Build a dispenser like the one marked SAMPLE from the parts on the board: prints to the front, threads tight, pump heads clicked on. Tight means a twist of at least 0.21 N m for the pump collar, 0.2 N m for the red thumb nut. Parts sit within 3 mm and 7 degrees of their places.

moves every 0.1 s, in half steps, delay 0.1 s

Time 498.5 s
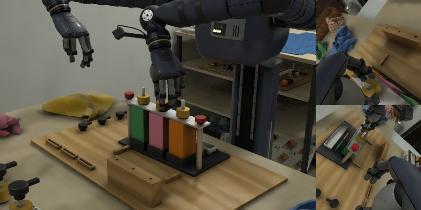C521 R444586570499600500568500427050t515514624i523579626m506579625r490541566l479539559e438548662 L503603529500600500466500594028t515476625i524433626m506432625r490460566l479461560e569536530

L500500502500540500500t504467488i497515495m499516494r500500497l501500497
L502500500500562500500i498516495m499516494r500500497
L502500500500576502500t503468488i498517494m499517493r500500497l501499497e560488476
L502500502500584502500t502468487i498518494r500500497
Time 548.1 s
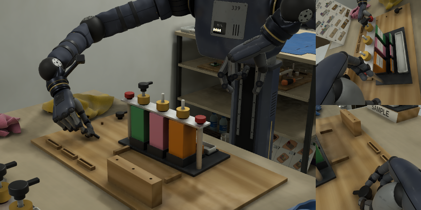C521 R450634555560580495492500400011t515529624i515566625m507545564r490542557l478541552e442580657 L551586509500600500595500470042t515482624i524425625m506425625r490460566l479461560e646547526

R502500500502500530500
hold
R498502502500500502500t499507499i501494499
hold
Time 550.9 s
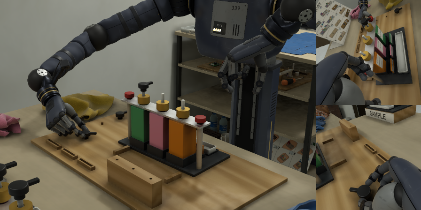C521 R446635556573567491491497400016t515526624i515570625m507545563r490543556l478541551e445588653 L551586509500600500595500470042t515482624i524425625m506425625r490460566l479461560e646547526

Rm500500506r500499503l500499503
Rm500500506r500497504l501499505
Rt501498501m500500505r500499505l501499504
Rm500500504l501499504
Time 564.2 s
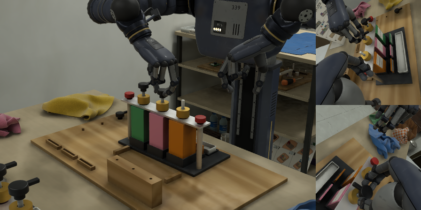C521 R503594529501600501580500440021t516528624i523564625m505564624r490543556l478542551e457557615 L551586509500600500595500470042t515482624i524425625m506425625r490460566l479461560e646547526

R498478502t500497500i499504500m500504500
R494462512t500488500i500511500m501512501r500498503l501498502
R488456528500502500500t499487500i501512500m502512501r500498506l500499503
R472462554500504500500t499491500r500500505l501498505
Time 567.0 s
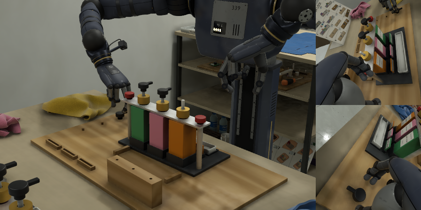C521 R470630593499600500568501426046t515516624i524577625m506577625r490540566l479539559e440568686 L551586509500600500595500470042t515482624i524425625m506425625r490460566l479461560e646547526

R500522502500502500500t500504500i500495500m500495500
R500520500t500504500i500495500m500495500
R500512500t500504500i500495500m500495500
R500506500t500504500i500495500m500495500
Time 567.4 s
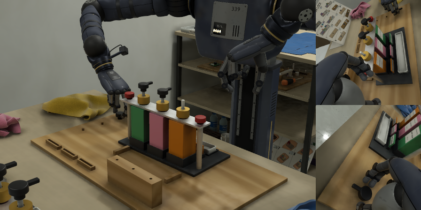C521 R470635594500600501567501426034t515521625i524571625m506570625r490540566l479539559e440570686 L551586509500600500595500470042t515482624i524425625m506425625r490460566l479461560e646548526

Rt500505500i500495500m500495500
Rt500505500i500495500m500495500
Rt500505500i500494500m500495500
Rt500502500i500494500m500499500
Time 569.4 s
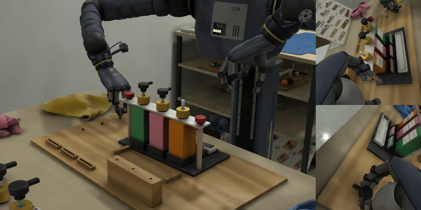C521 R470632593499600500567501426018t515529624i525561625m507563626r490541557l479541551e440570686 L551586509500600500595500470042t515482624i524425625m506425625r490460566l479461560e646548526

Rt504528489r500502499l500501500
hold
hold
R500488500
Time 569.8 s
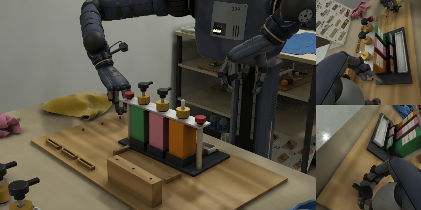C521 R470631593500600500567501426018t516529624i525561625m507564626r490543556l478542551e440569686 L551586509500600500595500470042t515482624i524425625m506425625r490460566l479461560e646548526

R500476500
R504460496
R508446488
R514428474
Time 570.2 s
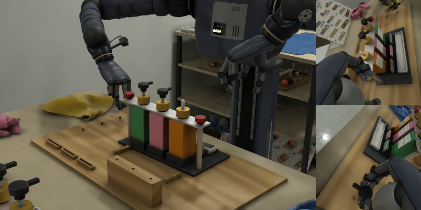C521 R471625593499600500567501426018t516529624i525561625m507564626r490543556l478542551e440568686 L551586509500600500595500470042t515482624i524425625m506425625r490460566l479461560e646548526

R522418462e490480458
R532416450e488476444
R536422442e490478430
R538430436e494482420
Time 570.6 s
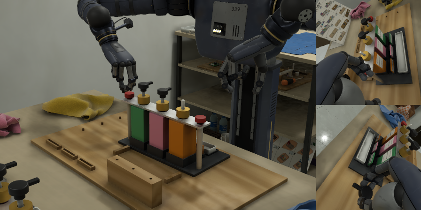C521 R476608584499600500567501426018t516529624i525561625m507564626r490543556l478542551e438564678 L551586509500600500595500470042t515482624i524425625m506425625r490460566l479461560e646548526

R540436434e498478416
R542440430
R544444426
R546450424
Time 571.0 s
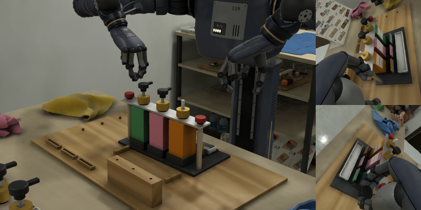C521 R485595570500600501567501426018t516529624i525561625m507564626r490543556l478542551e438560660 L551586509500600500595500470042t515482624i524425625m506425625r490460566l479461560e646548526

R546454422498498500500
R548458420e528472410 Le500500500
R548462418t502529489i496485494m499484493e534470410
R550468418t503532487i496483493m499482492e540474412
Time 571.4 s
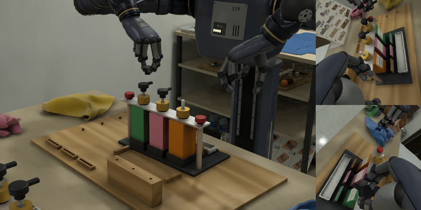C521 R495585553500600500568501426018t516529624i525561625m507564626r490543556l478542551e442555640 L551586509500600500595500470042t515482624i524425625m506425625r490460566l479461560e646548526

R550474416t504536484i496481492m499480490e546480414
R552482416t504537483i496480492e552484416
R552492414e558484420
R550506414t504538482e562492424
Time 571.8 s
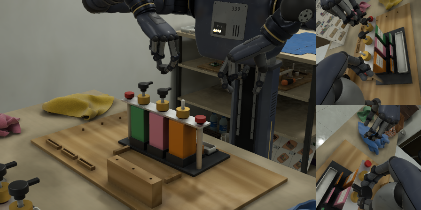C521 R506580535500600501568501426018t516529624i523561625m509563626r490543556l478542551e452550621 L551586509500600500595500470042t515482624i524425625m506425625r490460566l479461560e646547526

R548518418
R538534436
R526544456498500502500
R512540478
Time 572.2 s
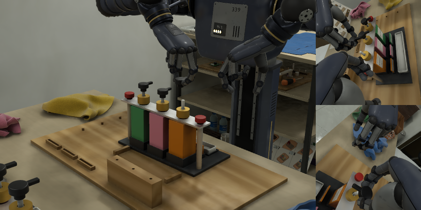C521 R515584520500600501568501426018t516529624i523561625m509563625r490543556l478542551e465550607 L551586509500600500595500470042t515482624i524425625m506425625r490460566l479461560e646548526

R504528492t504535484i498482493m496481491
R500514498t503528490i498486495m496485494l500500499
hold
hold
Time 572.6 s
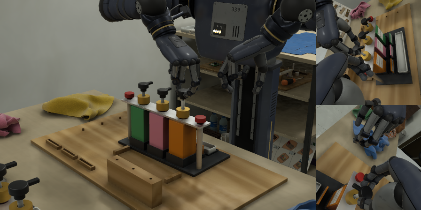C521 R516590517499600500568501427018t516529624i524561625m507563626r490543556l478542551e467553604 L551586509500600500595500470042t515482624i524425625m506425625r490460566l479461560e646548526

R500504500500496500500
R498506500500492498500
R498506500
R500504500
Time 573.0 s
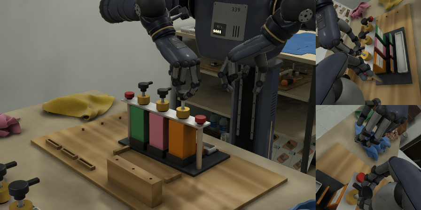C521 R516591517500600500570500429018t517528625i523561625m506563626r490543556l478542550e468554604 L551586509500600500595500470042t515482624i524425625m506425625r490460566l479461560e646548526

R500506500
R500508502t501528490l500500501
hold
Rt501532487i498484494m500484493
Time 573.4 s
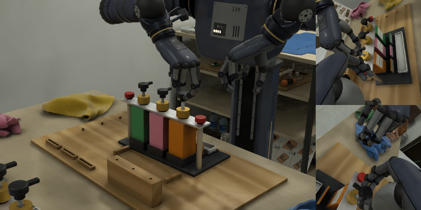C521 R516592517500600500570500429018t517528625i523561625m506563626r490543556l478542551e467555604 L551586509500600500595500470042t515482624i524425625m506425625r490460566l479461560e646548526

Rt502535485i498483493m499483492l501500500
Rt503538482i497481492m499481490
R500506500
R500510500
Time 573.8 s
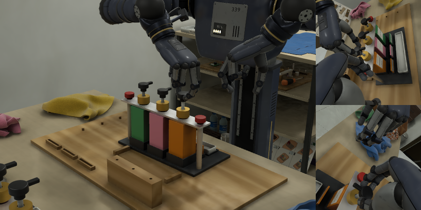C521 R516592517500600500570500429017t516529624i525560625m506563625r490543556l478542551e467555604 L551586509500600500595500470042t515482624i524425625m506425625r490460566l479461560e646548526

R500516500
R498522500
R498524500
hold
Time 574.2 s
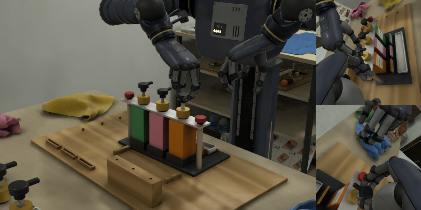C521 R516593517500600499570500429017t516529624i525560625m506563625r490543556l478542551e467556604 L551586509500600500595500470042t515482624i524425625m506425625r490460566l479461560e646548526

R498520498
hold
hold
R500506500t501529489i497486495m500485494
R500502500t500510497i499495498m500495498
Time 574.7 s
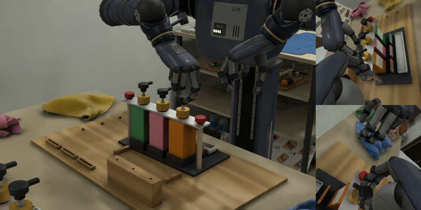C521 R516594517500600499570500429017t516529624i525560625m506563625r490543556l478542551e467557604 L551586509500600500595500470042t515482624i524425625m506425625r490460566l479461560e646548526

R500500498t500499500i500501500m500501500
R500500500t500498500i500502500m499502500
R500490502t500498500i500503500m500503500
R498476504t500497500i500504500m500504500
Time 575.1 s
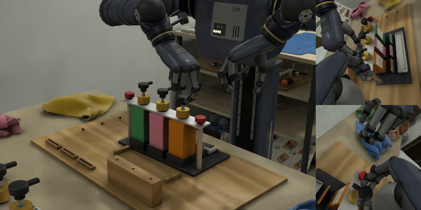C521 R516594517500600500570500429022t516526624i525562625m506565625r490543556l478542551e467556604 L551586509500600500595500470042t515482624i524425625m506425625r490460566l479461560e646548526

R496458512t500490500i499513500m500511500r500498503l500498504
R492446528t499483500i499520500m500518500r500499503l500499503e480464518
R484434550t499478500i499524500m500523500r500498506l501498506
R478426566i499517500m500516500r500499504l501500503
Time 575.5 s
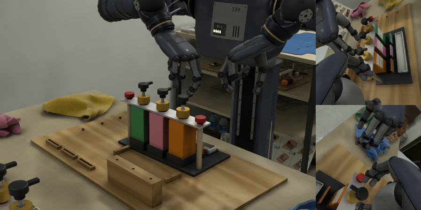C521 R515586519500600500570500429045t516517624i525575625m506577626r490542558l478540553e465552606 L551586509500600500595500470042t515482624i524425625m506425625r490460566l479461560e646547526

R478434568t500492500l500500503
R482446560r500500502l500500502
R486470546r500500502
R492488532r500500502
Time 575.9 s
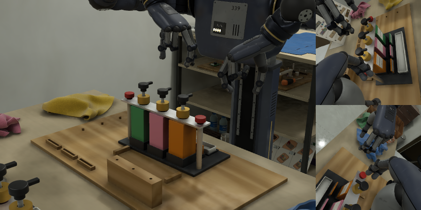C521 R511573533499600499570500429076t515501625i524592625m506592626r490541563l478540557e457546616 L551586509500600500595500470042t515482624i524425625m506425625r490460566l479461560e646547526

R496498518r500500502l501500501
hold
Rr500499501
hold
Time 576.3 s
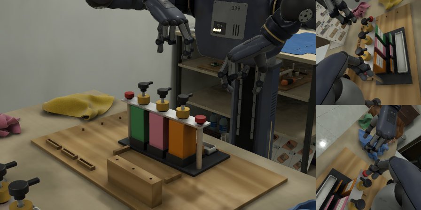C521 R510571537500600500570500429076t515501625i524592625m506593626r490541565l479539559e454545619 L551586509500600500595500470042t515482624i524425625m506425625r490460566l479461560e646547526

hold
hold
hold
hold
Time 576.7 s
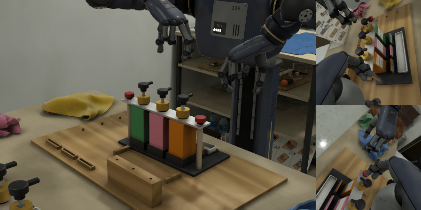C521 R510571537500600500570500429076t515501625i524592625m506593626r490540566l479539559e454545619 L551586509500600500595500470042t515482624i524425625m506425625r490460566l479461560e646547526

hold
hold
hold
hold
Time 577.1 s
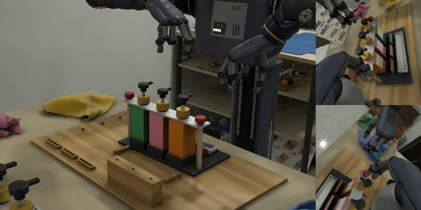C521 R510571537500600500570500429076t515501625i524592625m506593626r490540566l479539559e454545619 L551586509500600500595500470042t515482624i524425625m506425625r490460566l479461560e646547526

done
